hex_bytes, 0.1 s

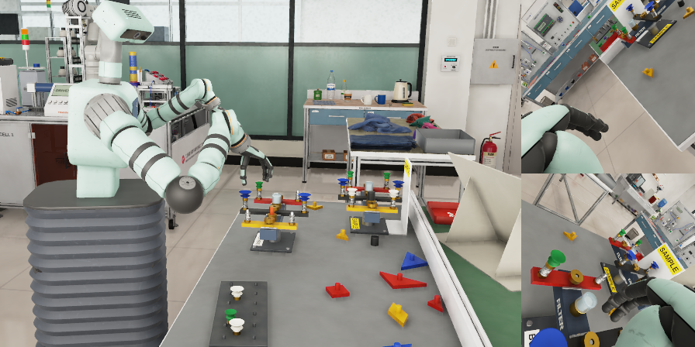R -12 387 1564, 5 100 1, 85 -5 53, 59, tips 13 3 104, 20 75 105, 5 75 105. L -130 343 2096, 0 100 0, -100 0 4, 81, tips 13 10 103, 18 -89 104, 3 -90 105. Base. Camera 1382, 0 23 97, 100 -1 0

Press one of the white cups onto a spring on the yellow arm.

72774983A80A80B79A442800800800800800800800800800800800800800800800000800800800800800800800800800800800800
